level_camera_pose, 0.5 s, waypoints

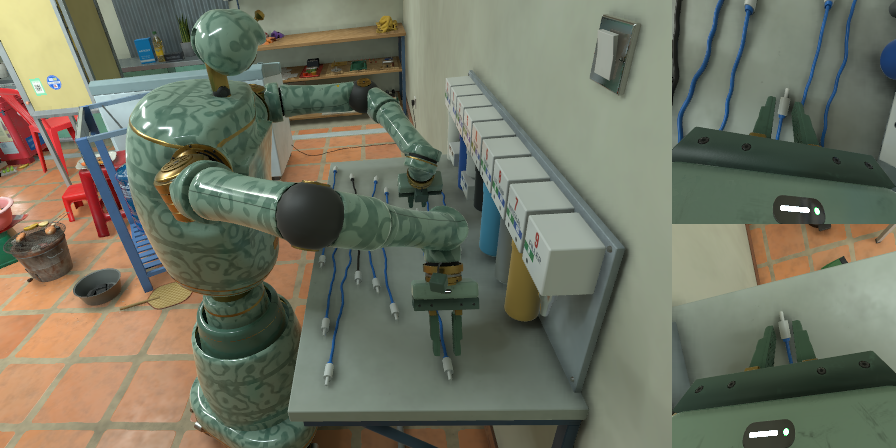R 132 615 530, -4 86 -50, -100 -1 6, 24. L 163 614 1052, 1 86 50, 100 1 -4, 24. Base. Camera 664, -6 53 85, 99 11 0
R533654383496586450400499506024 L541653513501586550600501496024 B500500500

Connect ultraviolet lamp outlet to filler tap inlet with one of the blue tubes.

R534662383496586449400499507024 L542662513
